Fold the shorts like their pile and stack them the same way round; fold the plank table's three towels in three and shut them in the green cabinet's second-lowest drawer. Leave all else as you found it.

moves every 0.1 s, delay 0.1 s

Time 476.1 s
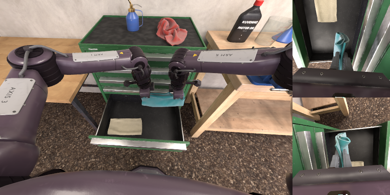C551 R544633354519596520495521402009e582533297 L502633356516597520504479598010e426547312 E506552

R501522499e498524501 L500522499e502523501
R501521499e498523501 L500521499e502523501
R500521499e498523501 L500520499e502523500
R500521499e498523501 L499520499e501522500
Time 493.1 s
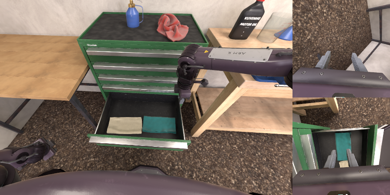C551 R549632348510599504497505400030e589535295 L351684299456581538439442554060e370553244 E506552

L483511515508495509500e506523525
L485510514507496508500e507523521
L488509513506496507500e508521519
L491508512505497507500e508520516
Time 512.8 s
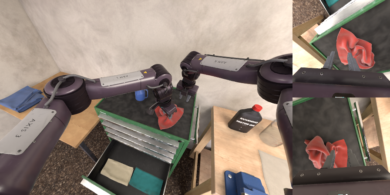C543 R559628380510598516583501444035e578537301 L529628349524596516445500584035e445553306 E500543

R499505497500498500500 L498504497500503501500
R501514497500496500500e500516504 L498511497499505502500
R502521497499494500500e501521504 L498518498499507502500
R503525498499493500500e498518504 L498522498499509503500
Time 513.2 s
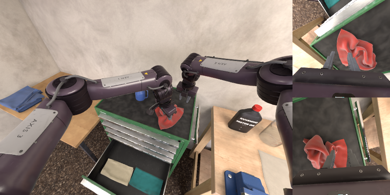C543 R560631380510598516584500446035e580539302 L529631348523596514449500586035e447554307 E500543

R501525498500493500500 L498524497498510503500
R499525497500494500500 L498524496498509503500
R499525497e495521504 L497525497499505502500
R499524498500499500500e494523504 L498526498
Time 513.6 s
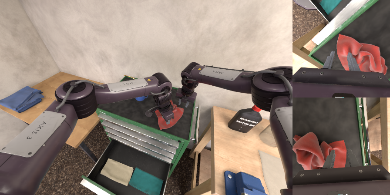C543 R560643379508598516589500455035e580546303 L528641348521597509461500592035e450558306 E500543

R499521499 L499524499
R499516499 L499519498
R499508498 L498510498
hold
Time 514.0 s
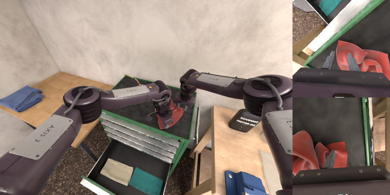C543 R560651380508598516590500456035e578552304 L528651347520598508463500593035e452563305 E500543

hold
hold
L499499499
R500500499 L499500499
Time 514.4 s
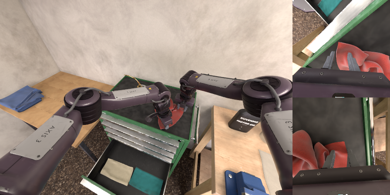C543 R560652380508598516590500456035e579552304 L528652348520598508462500593035e452563305 E500543

R500502499 L500502499
R499503499 L500502499
R499503498 L499502499
R500502498 L499502498
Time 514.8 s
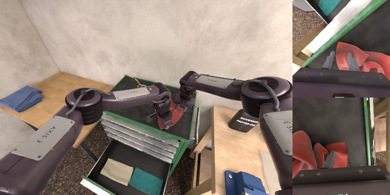C543 R560653380508598516590500456035e578553304 L528653348520598508462500593035e453564305 E500543

R500502498 L499503498
L499503499
R499500498 L499502499
R499500499 L500502498
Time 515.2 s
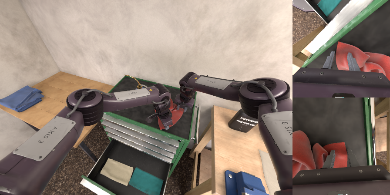C543 R560654380508598516590500456035e578554304 L529654348520598508463500593035e454564305 E500543

R499501499 L500502498
L499503499
R500500498
R500501499
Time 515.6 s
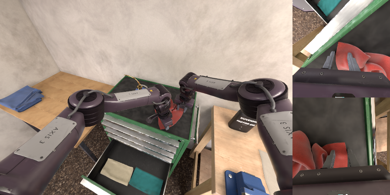C543 R561655380508598516590500456035e577554304 L529655348520598508462500593035e454565305 E500543

R500502499
hold
hold
R499501499500500500497 L499502499500500499497
R499502499
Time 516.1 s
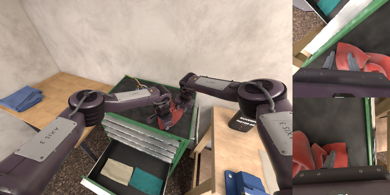C543 R561655381508598516590500456035e577555305 L529655349520598509462500593035e455565305 E500543

L499503499
hold
L500502498499501500497
R500503498500500500497
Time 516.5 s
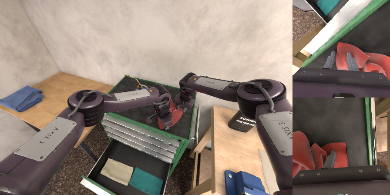C543 R561655381508598516590500455032e577555305 L529655349521597509462499593032e454565306 E500543

L500503497499500500497
R500502498500500499497
L499503497500500500497
R499503498500500500497
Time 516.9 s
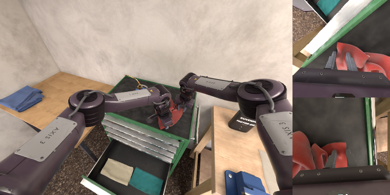C543 R561655381508598516590500455026e577555305 L529655349520598509463499593027e455565305 E500543

L499502498499500500497
R500502498500500500497
L500503497499500499497
R500502497500500499497
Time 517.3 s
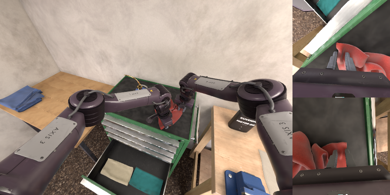C543 R561655381508598517589501455021e577555305 L529655349520598509463499593021e455565305 E500543

L499503497499500500497
R500502498499500500497
L499503497499501500497
R499503498500499500497
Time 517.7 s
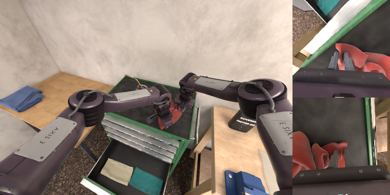C543 R561655381508598516589500455016e577555305 L529655349520598509462499593016e454565305 E500543

L499503498499500500497
R500503497500500500497
L499502497500500500497
R500503497499500499497
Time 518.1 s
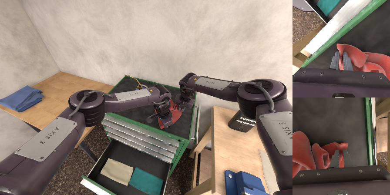C543 R561655381508598517590501456011e577555305 L529655349520598509463499593011e455565305 E500543

L499503498499500500497
R499503498500500500500
hold
hold
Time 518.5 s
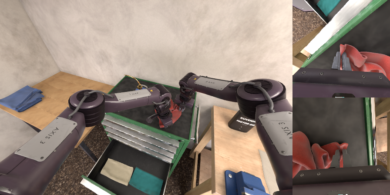C543 R561655381508598517590500456008e577555305 L529655349520598509463499593005e455565305 E500543

hold
L499504498500500499507
R500504497
L499503498
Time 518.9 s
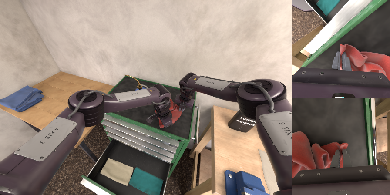C543 R561655381508598517590500456008e577555305 L529655349521597509463499593005e454565306 E500543

hold
hold
L499504498499500500507
hold
L499503498
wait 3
L499503498500500500490
hold
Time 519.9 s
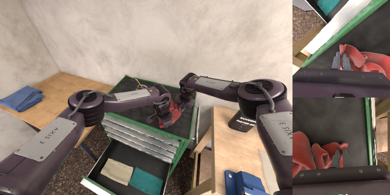C543 R561655381508598517590501456008e577555305 L529655349521597509463500593005e454565306 E500543

hold
R499503498
R499497498 L499498498
R500490498 L499492498
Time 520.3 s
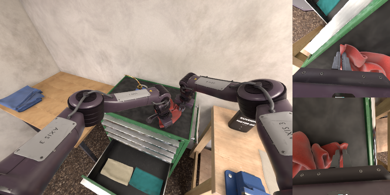C543 R561655381508598517590500456008e577555305 L529655349521597509463499593004e454565306 E500543

R500482498 L499485499
R499476497 L499478498
R498474496500503501500 L498473497501499501500
R498473497500507502500 L497471499502497502500
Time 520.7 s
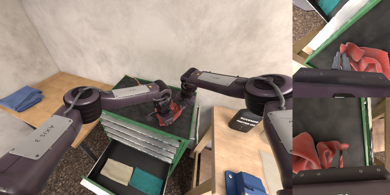C543 R561647380508598516589500455007e579550303 L529648348520597509462499593004e452562305 E500543

R499473497500510503500 L496468500503495502500
R499475495500512504495 L494467501503494503500
R499476494500513504500e501497500 L492466502504493503500e501477500
R500477493500513504500e505492497 L490465502504493503500e501469498
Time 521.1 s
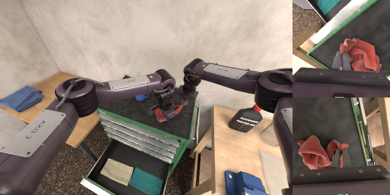C543 R561636379505599516581505441007e582545302 L527634349516598515456494589004e451555306 E500543

R498477492501513504500 L488465502504493503500e501466497
R498476492501513504500 L488466502504494503500e502466495
R497476492500512505500 L488468502505498503500e502465493
R497476493500512505500 L488468502505501503500e500465491
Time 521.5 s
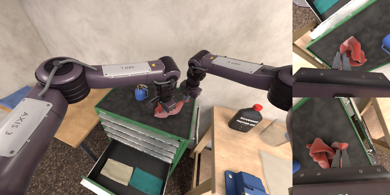C543 R560626377502599516567510427004e587541299 L523619350510597522448486584004e450540305 E500543

R496475494501512504500 L487468502505505503500e497469491
R494473495503512504500e504488495 L486468503505507504500e495470489
R493471494504511504500e506485492 L484469503506508504500e493474490
R492470493505510504500e509488491 L484469503506508503500e489480491
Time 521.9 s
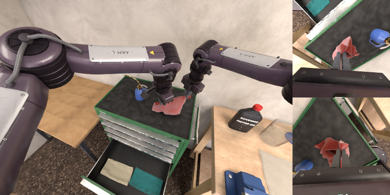C543 R558615375498598519552517416004e591536296 L518605352507595529456477587004e447525300 E500543

R490469493506510505500e510491490 L482469503506508503500
R489468493507509505500e508487490 L481469503505508504500
R487467492506509504500e506484489 L481469503505508504500
R486466490506510504500e504485490 L480470503506508503500
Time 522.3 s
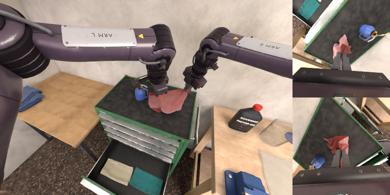C543 R554601372494596528538528412004e597530290 L510591354506593536469468589004e441516296 E500543

R484466489506510504500e503484489 L478471503506508503500
R483465489506509504500e501483489 L477470504505508503500
R481463488506509505500e499484491 L477471504505508503500
R481463488506509505500e497482490 L476472504506508504500
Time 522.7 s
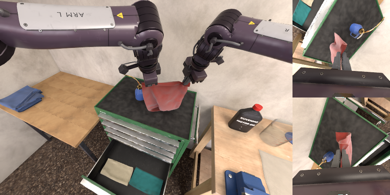C543 R547585368492592538523539411004e599523285 L501578357507590543481459589004e433510291 E500543

R481465488506509504500e495482491 L477474504506508503500
R481468488506508504500e494485494 L478477504505507503500
R483471490505506503500e493485494 L480480504504506503500
R486475491504506503500e491484494 L483483503503505502500
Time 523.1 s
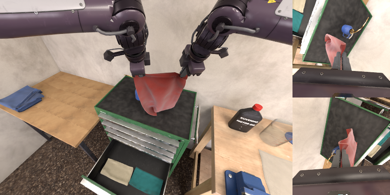C543 R540571364491588547509548413004e599515280 L492568359508587549493451587004e424506285 E500543

R488480492503505503500e492488496 L487486502503504501500
R491484494502503502500 L490489501503503501500
R495491496501502501500 L494494500502502501500
R499497498
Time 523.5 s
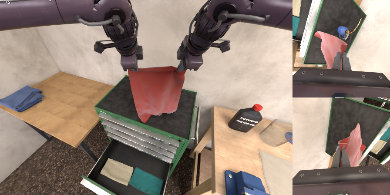C543 R535563361491586551502551414004e597510277 L487562360509585552499448585004e420504282 E500543

hold
hold
hold
hold
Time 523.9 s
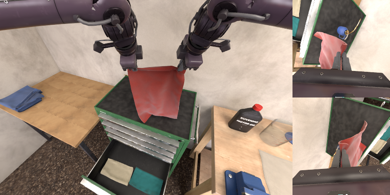C543 R535562361492586551501551414004e596509277 L487562360509585552499448585004e419504282 E500543

hold
L499499498
hold
L500499498
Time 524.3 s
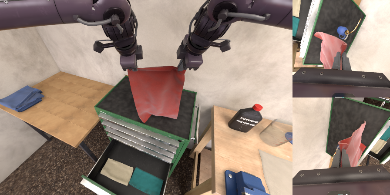C543 R535562361492586551501551414004e597510277 L487562360509585552499448585004e419504282 E500543

hold
hold
hold
hold
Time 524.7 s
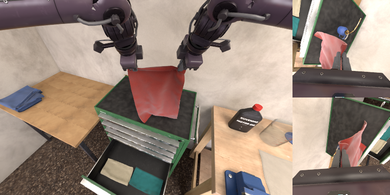C543 R535562361492586551501551414004e596510277 L487562360509585552499448585004e419504282 E500543

hold
hold
hold
B499501500
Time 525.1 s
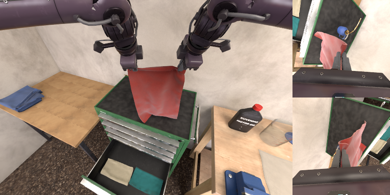C543 R535562361492586551501551414004e597510277 L487562360509585552499448585004e419504282 E500543

B495505497
B487514492
B477524487
B469532482
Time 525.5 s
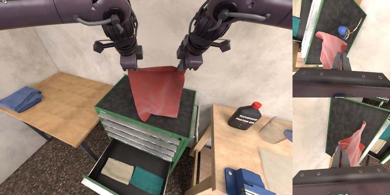C543 R535563360491586551501551414004e596509276 L486563359509585552500448586004e418504280 E500543

B463538479
B459542477
B458544476
B460543476
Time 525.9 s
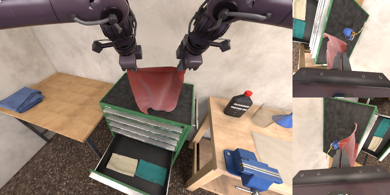C543 R535562360492585551501552414004e598509281 L486562360509585552499447585004e420504283 E500543

B464539478
B469533482
B475526486
B483517491
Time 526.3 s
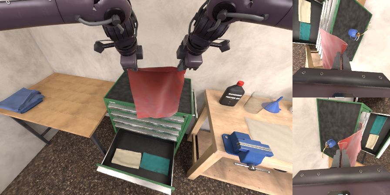C543 R535562362492586551501551414004e598510280 L487562361509585552499448585004e421504284 E500543

B493507496
B499503499
B502505499
B502511497
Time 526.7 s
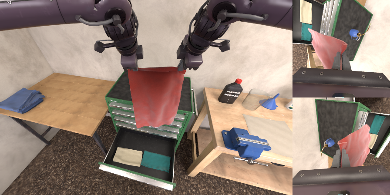C543 R535563362492586551501551414004e597510278 L487562361509585552499448585004e420504283 E500543

B502517497
B501522496
B501527495
B502532494
